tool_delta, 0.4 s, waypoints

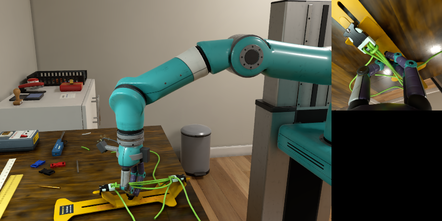R -79 370 629, -1 100 0, 36 0 93, 0, tips 0 -1 117, 10 5 120, -10 4 120. Camera 1149, 0 26 96, 100 0 0

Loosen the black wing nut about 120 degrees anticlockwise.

R501504502500500412500t500495504i500501502m500502502
